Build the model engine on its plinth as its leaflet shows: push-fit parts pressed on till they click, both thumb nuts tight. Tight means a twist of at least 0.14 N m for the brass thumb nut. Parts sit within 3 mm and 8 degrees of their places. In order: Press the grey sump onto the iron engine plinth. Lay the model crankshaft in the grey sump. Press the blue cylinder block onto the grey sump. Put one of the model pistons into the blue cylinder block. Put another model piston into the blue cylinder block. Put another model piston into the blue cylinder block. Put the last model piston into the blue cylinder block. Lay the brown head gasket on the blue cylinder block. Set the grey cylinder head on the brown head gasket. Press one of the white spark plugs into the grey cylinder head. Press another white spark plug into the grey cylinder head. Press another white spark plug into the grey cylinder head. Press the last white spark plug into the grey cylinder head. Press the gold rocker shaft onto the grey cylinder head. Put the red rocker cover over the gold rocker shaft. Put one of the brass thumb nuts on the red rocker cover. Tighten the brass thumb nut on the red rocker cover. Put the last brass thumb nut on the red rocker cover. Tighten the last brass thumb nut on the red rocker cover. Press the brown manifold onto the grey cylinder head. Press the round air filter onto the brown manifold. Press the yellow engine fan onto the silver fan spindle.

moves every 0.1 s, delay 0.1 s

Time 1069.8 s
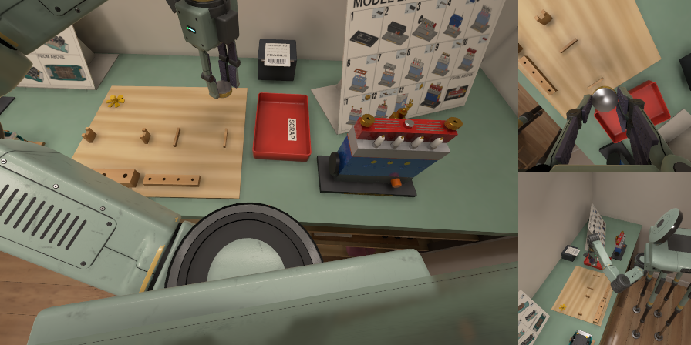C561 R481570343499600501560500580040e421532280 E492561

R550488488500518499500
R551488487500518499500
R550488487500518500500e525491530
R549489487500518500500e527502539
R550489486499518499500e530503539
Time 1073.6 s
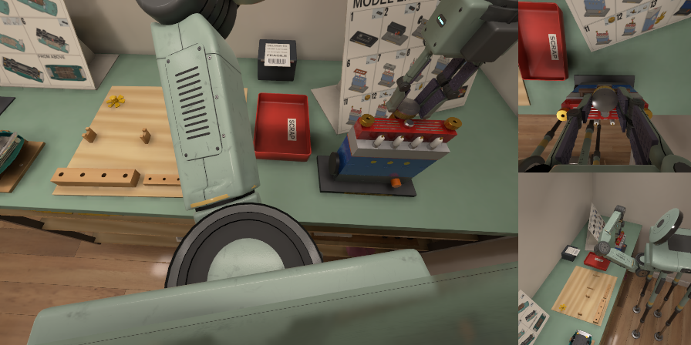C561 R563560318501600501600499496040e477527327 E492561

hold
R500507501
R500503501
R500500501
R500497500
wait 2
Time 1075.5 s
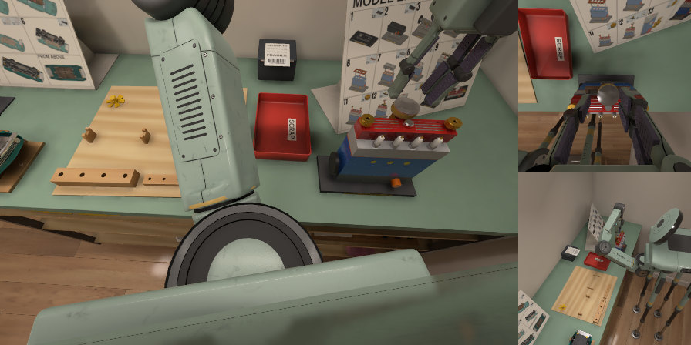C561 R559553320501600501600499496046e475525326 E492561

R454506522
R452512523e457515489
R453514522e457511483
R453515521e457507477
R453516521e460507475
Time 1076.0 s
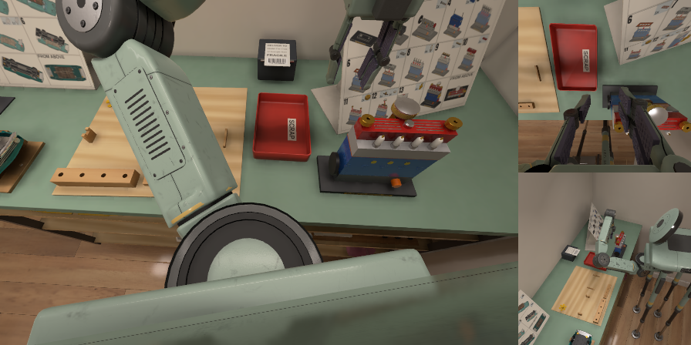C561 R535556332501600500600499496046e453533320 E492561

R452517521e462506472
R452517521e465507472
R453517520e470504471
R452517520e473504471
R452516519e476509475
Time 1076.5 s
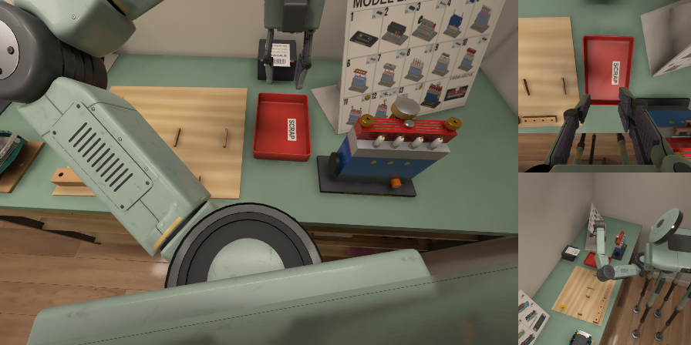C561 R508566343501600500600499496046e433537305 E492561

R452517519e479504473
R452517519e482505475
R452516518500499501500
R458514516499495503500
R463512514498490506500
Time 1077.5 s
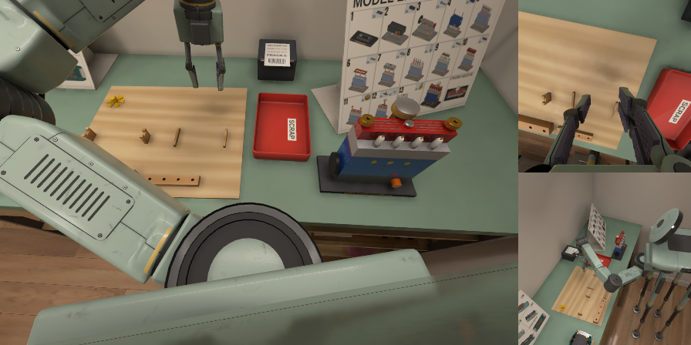C561 R467580358490599494598511518046e422539291 E492561

R479506507499484510500
R478506507499485510500
R478506506499485510500
R477506506500484511500
R478506507501484511500
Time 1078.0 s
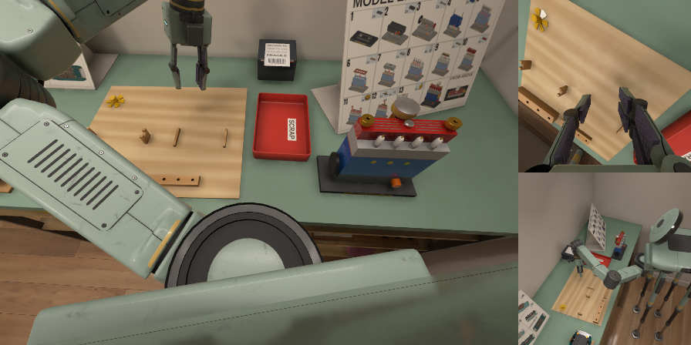C561 R453583362475595484582530549046e425536293 E492561

R478505507501485511500
R477505506501485511500
R477505506502485512500
R478505506502486512500
R478505506502486512500
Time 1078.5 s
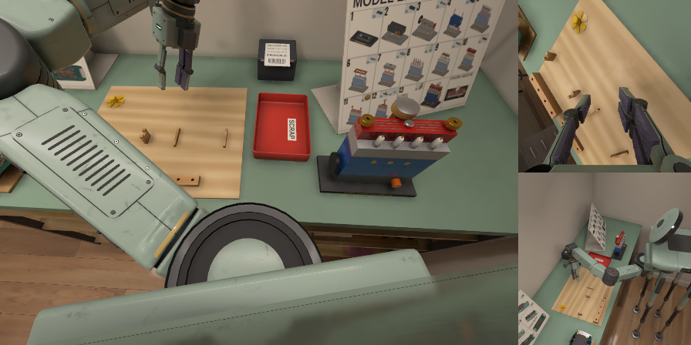C561 R441586366461589476556544570046e429534297 E492561

R477505506503486513500
R477504505504487513500
R477503505504487513500
R478504505504487513500
R478505506504488513500
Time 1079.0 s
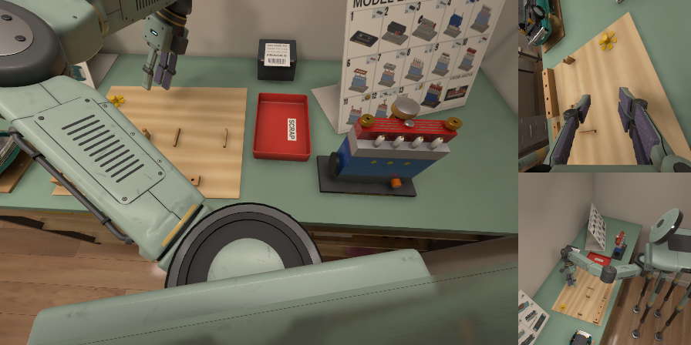C561 R429589368450581469528549583046e432534302 E492561

R477504506505488513500
R477503505506489514500
R477503504506489514500
R477503505506489514500
R476504505506489514500
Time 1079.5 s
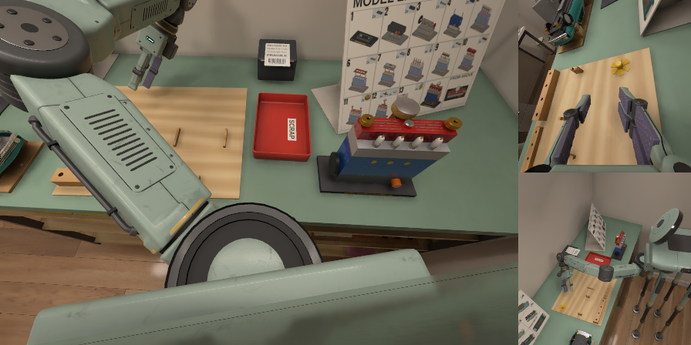C561 R415591372438569462492543590046e435537307 E492561

R477503504506490514500
R477502504507491515500
R477502504507491515500
R477502504507491515500
R477502504507492515500
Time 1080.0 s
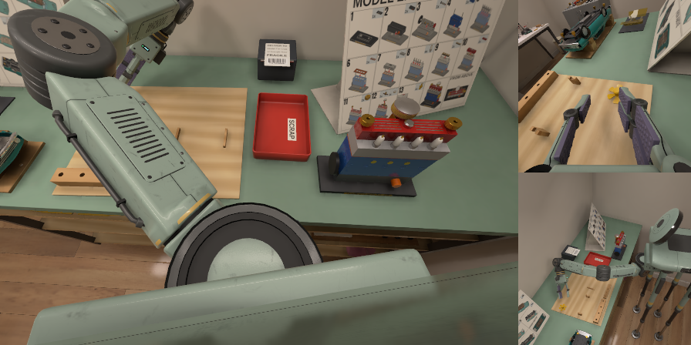C561 R402592374429555456464526590046e437542313 E492561

R477502503507493515500
R478502502507494514500
R484502502506496511500
R489503501504497507500
R494504500502499504500
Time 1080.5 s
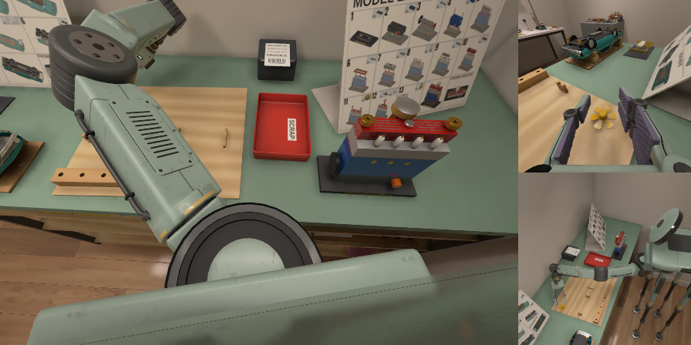C561 R391593375423542452448503585046e439548317 E492561

R498504500
R500503500
R500502500
R500502500
hold
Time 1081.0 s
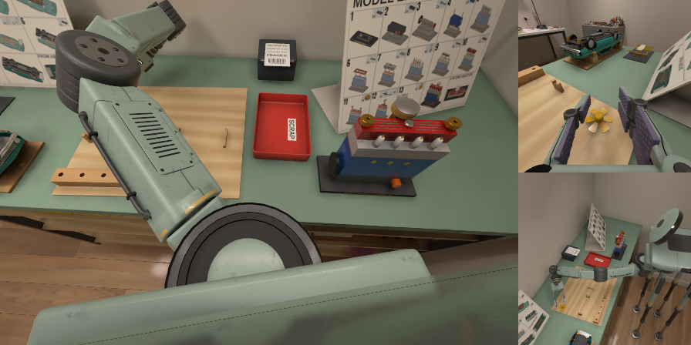C561 R389595375422540452447500585046e439549317 E492561

hold
hold
hold
R501508500500498499500
R501516499500496499500
R501517500500497500500
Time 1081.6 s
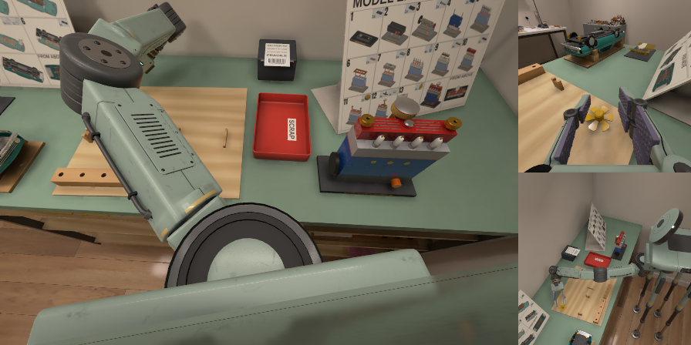C561 R389598375423541450446500584046e439550318 E492561

R501512500
R500508500
R500506500
R500504500
hold
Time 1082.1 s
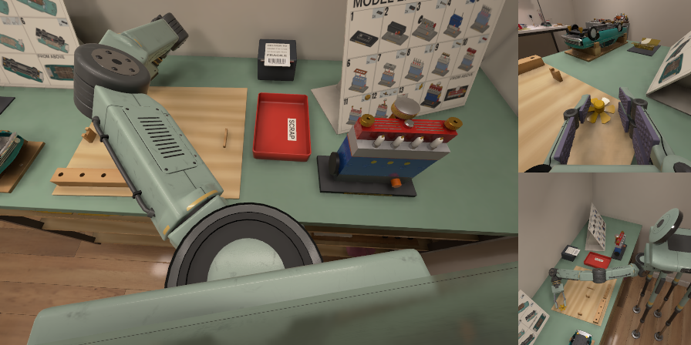C561 R389603375424540449444500583046e440555319 E492561

hold
R500500500
R500500500500500500460
R500500500500500500460
R500500500500500499460
R500500500500500499461
hold
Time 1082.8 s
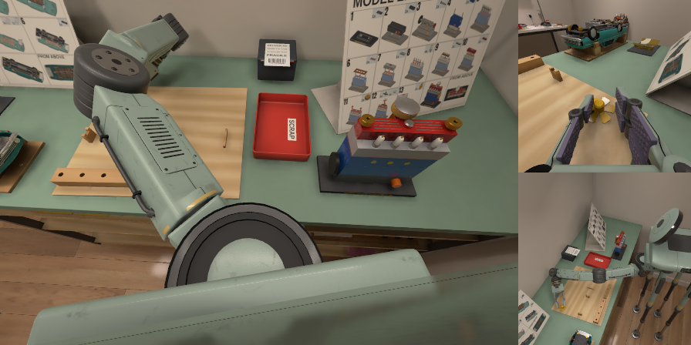C561 R389603375424540449444500583036e440555319 E492561

hold
hold
hold
R500499500
R500492500
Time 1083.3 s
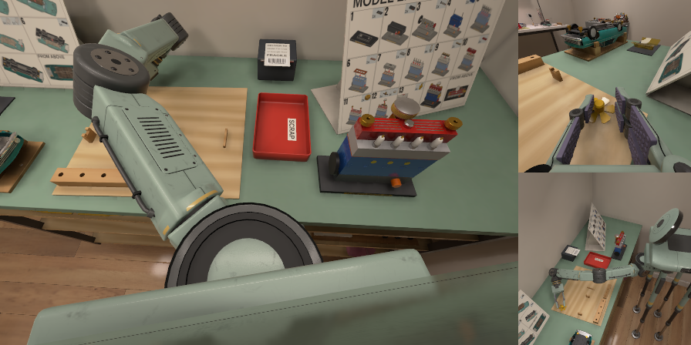C561 R389603375424541449444500583034e440555319 E492561

R500484500
R500479499
R500479499
R499488500
R500496501
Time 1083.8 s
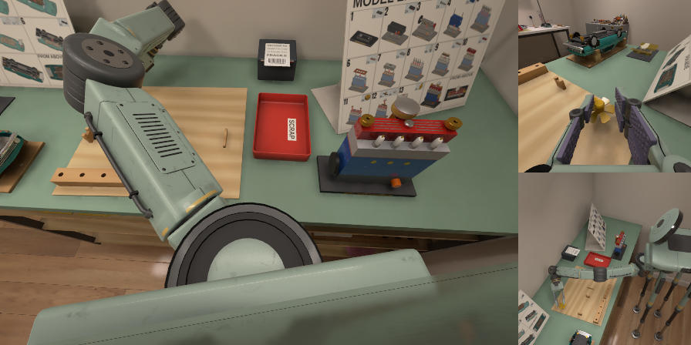C561 R389595375424541449444500583034e440550318 E492561

hold
R500500500
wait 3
R499500500
hold
hold
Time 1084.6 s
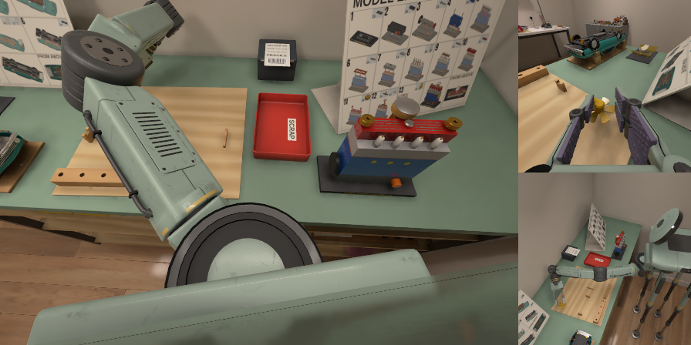C561 R389594375424541449444500583034e440550318 E492561

hold
R500498500
R500491500e499494500
R500483500e499486500
R500479499e499480500
R500480500e500480500
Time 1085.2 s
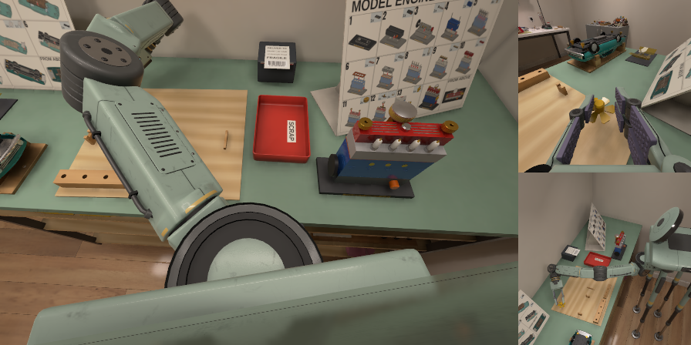C561 R389593375424541449444500583034e440550318 E492561

R500486500e500484501
R501494500e500492501
Re500497501
R500500500
hold
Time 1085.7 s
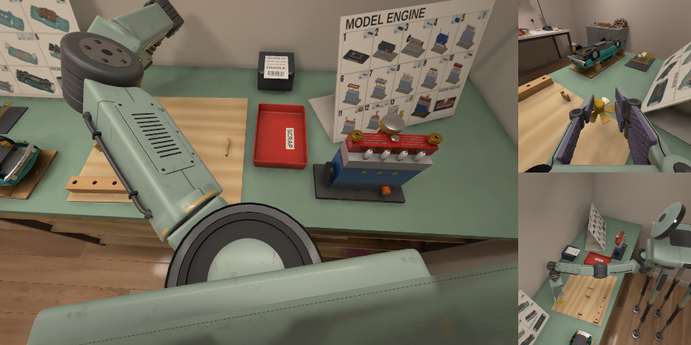C561 R389594375424541449444500583034e440550318 E492561

hold
R510502498493505493500
R522504495485511485500
R533500493479516479500
R539494491475520475500e500474489
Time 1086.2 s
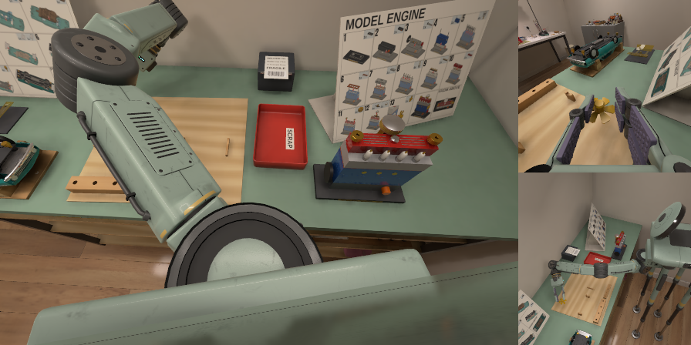C561 R394595374424544451453515587034e439548316 E492561

R544490492473523472500e503471489
R546487493472524472500e506473491
R545487494472525473500e506477492
R545487494473527474500e506479492
R545486495474528475500e506481492
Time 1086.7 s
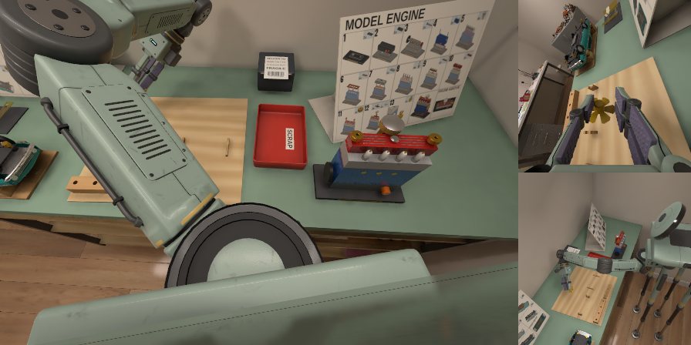C561 R417590370429557459510567574034e440534310 E492561

R545485495474529475500e507484493
R543486496476530475500
R543486496477531475500
R541486496479531475500
R541487496481532475500
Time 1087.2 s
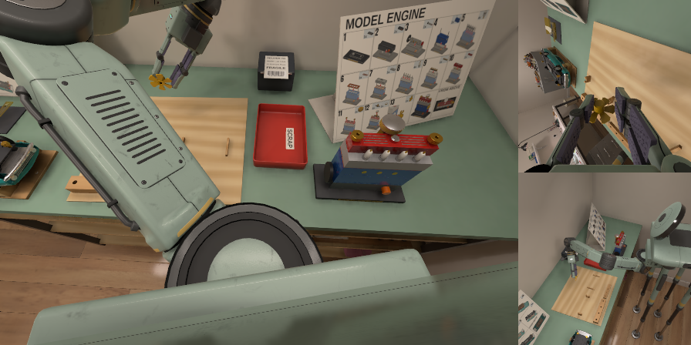C561 R441582368438571467571569515034e443525306 E492561

R542487495482533476500
R543486495482535476500e500496498
R541487495484536477500e500498499
R543487495486538477500e498502500
R542487494488538478500e497506502
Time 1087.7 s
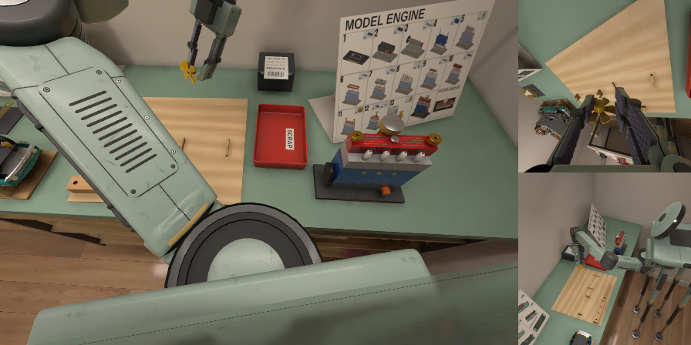C561 R464575365455586476579526445034e442523304 E492561

R543486494489539478500e497508504
R543487493491540479500
R544487493493540481500
R545486491495535483500
R549484489497530484500
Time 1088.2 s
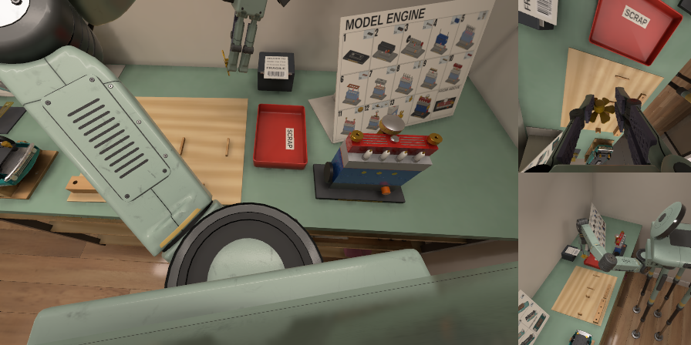C561 R488568362476596485523491403034e441528307 E492561

R551484488498518487500
R550485487499506491500
R552484487500501493500
R552485486500499495500
R552486486499499497500
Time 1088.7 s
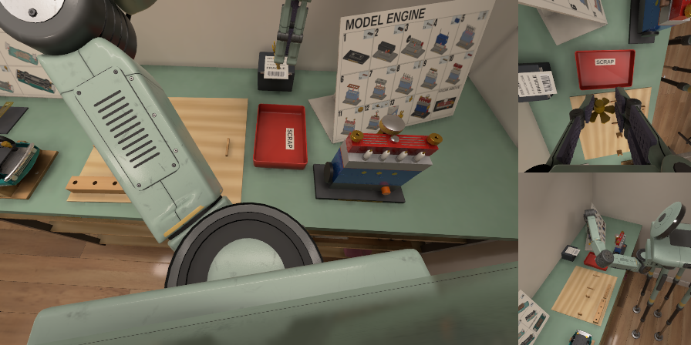C561 R512560356492599488491487401034e449528314 E492561

R551487486
R551487483e535492513
R551489480e536498515
R549491477e536496511
R548493476e536499511
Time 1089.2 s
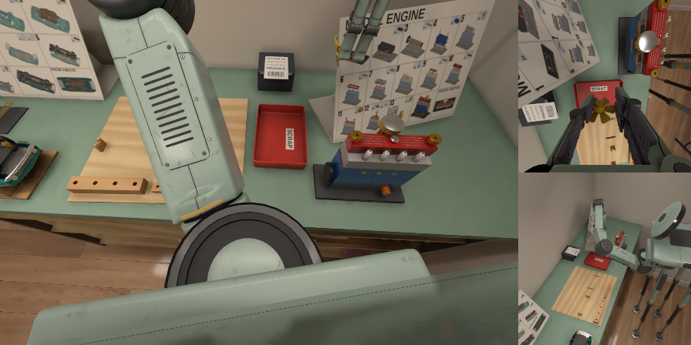C561 R544552346495599487491487401034e468523321 E492561

R548495474e538503512
R548498474e539501508
R549501475e540499504
R548504475501500500500e544506507
R544510472501500505500e550507504
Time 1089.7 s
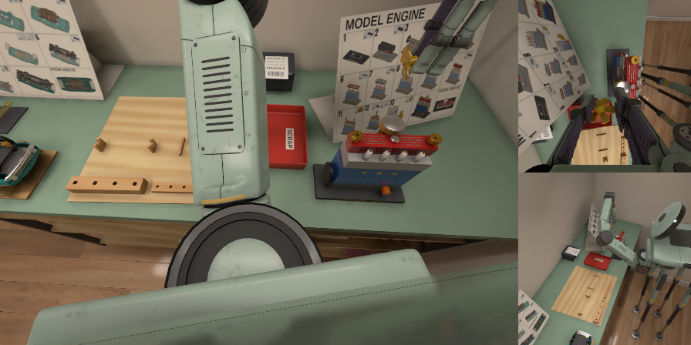C561 R570550332495599487491487401034e490522326 E492561

R540516469501500511500
R533522466501500514500
R528529465501500515500e549500488
R520536470501500515500e540503489
R513539476501500513500e533508493
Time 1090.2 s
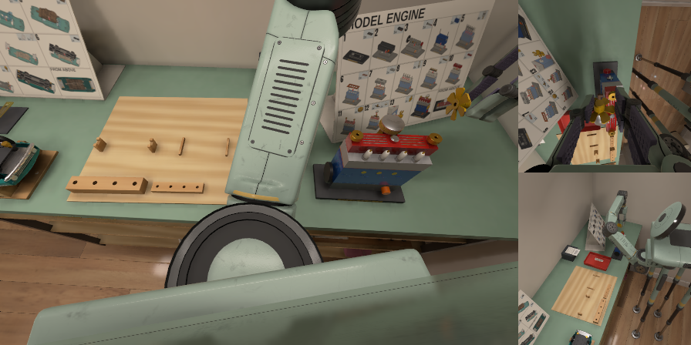C561 R591560315475596489494487401034e519524324 E492561

R507534484500500510500e523511498
R502523494500500506500
R500515498
R500510500
R500506500
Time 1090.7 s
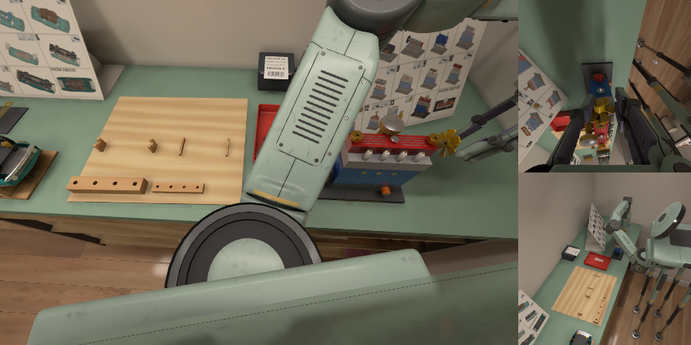C561 R595576308459591489496486401034e530529322 E492561

R500504500
hold
hold
hold
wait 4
R500511499500499501500
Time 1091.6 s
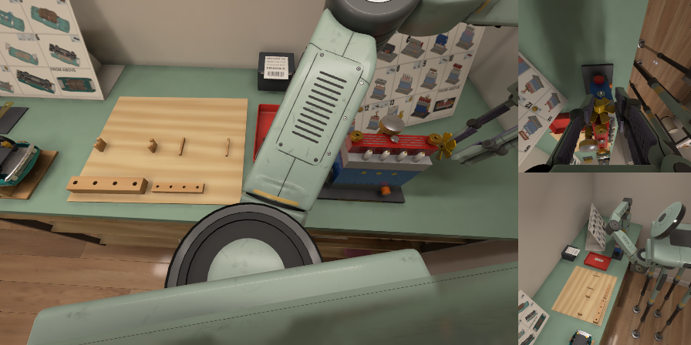C561 R595578308459591489496486401034e530529323 E492561

R501521498500498501500
R501526497501497501500
R501525497501497500500
R500520497
R499512499500499500500
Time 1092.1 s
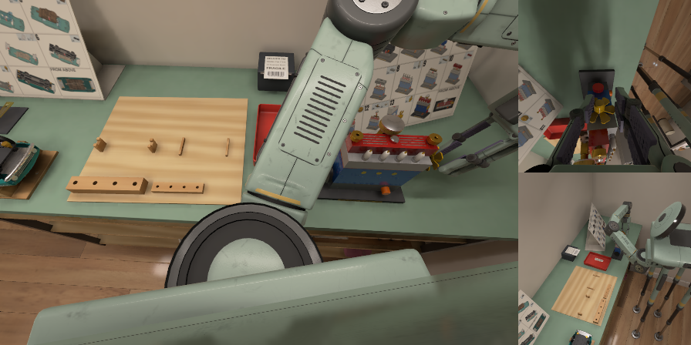C561 R595588307458590489500487401034e531534325 E492561

R496507500
R495503500
R497501500
R499500500
hold
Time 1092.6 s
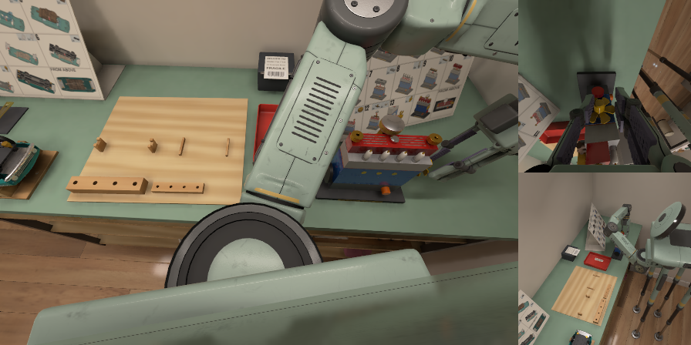C561 R593592306459590488501487401034e529535326 E492561

hold
R499500499
hold
R498500499
R497500500
R496500500
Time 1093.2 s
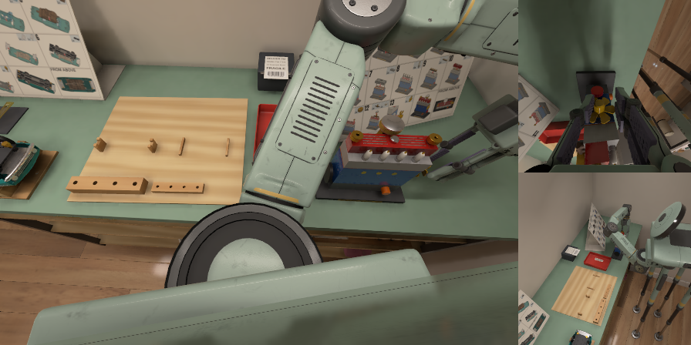C561 R593592306459590488501487401034e529535326 E492561

R497500500
R498500500
hold
hold
hold
R498500500
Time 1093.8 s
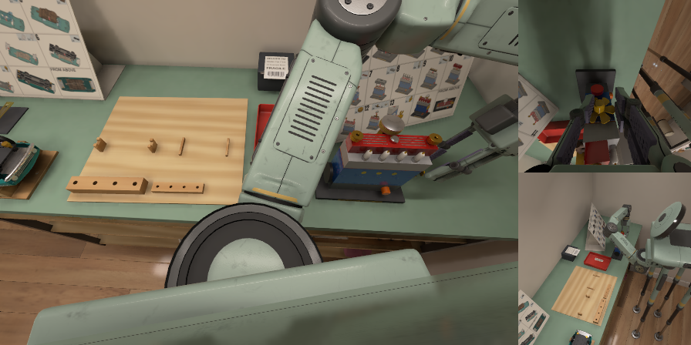C561 R592592306459590488501487401034e528534327 E492561

R496500501
R495499501
R495499500
R495500500501500500500
R495500500
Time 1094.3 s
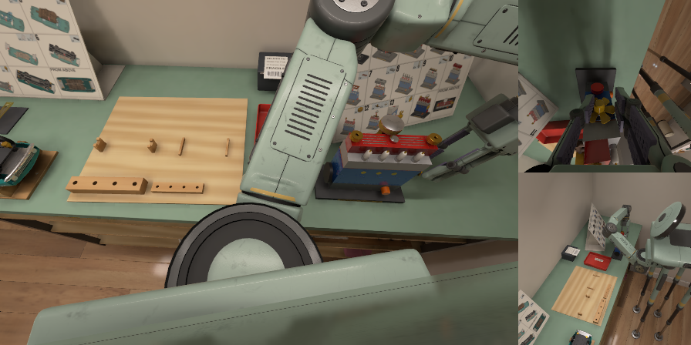C561 R590592306459591488501487401034e526534327 E492561

R495500500
hold
R497500500
R499500500
R501500500
R503500500
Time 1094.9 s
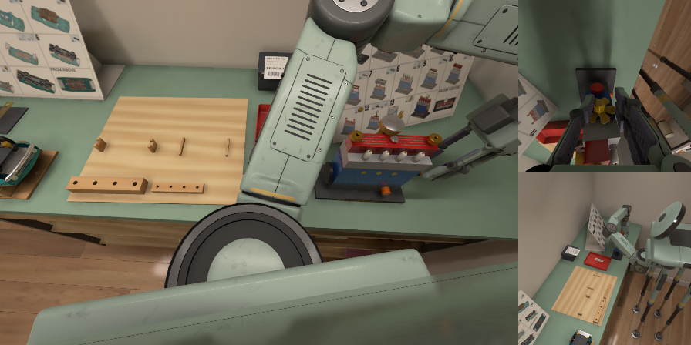C561 R590592306459591488501488401034e526534327 E492561

hold
R503499500
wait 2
R501499500
R500499500500500499513
hold
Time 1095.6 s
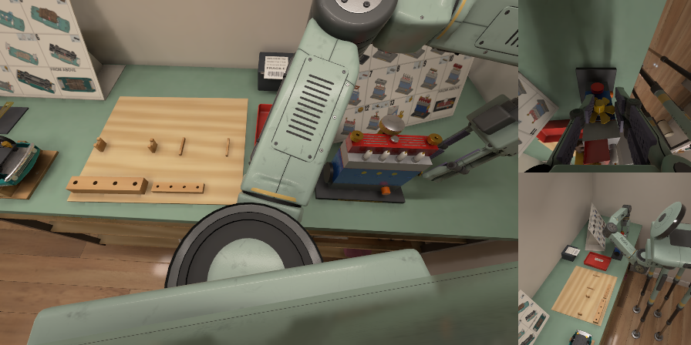C561 R590592306459590489501488401034e526534327 E492561

hold
hold
R501499500
R507494500
R514486499
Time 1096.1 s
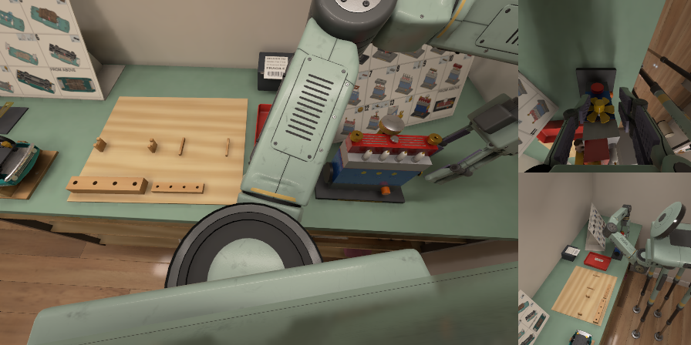C561 R591592306459591489501488401047e526534327 E492561

R515475499
R511468500
R508469500
R506477499
R504488499
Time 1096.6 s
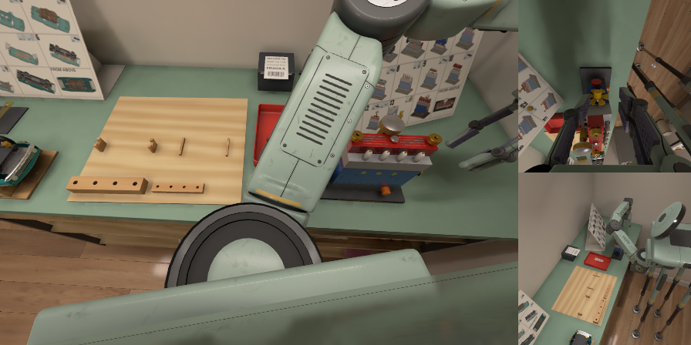C561 R597578306459591489501488401047e532530322 E492561

R501496500
hold
hold
hold
hold
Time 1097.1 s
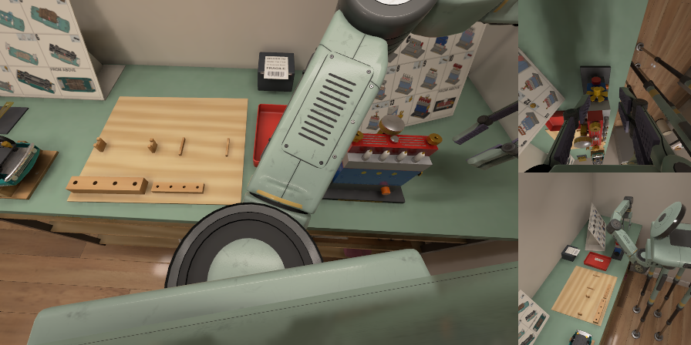C561 R598576306459591489501488401047e533529321 E492561

hold
hold
hold
hold
hold
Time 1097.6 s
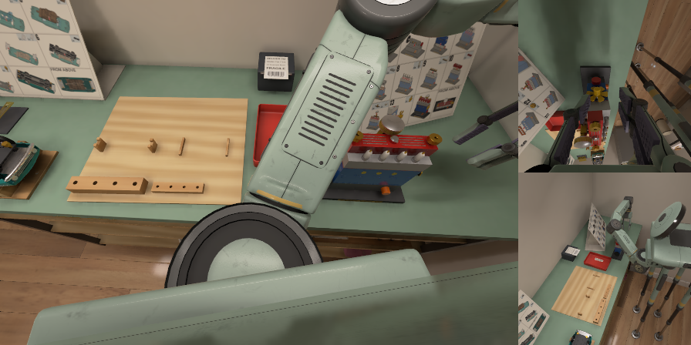C561 R598576306459591489501488401047e533529321 E492561

done
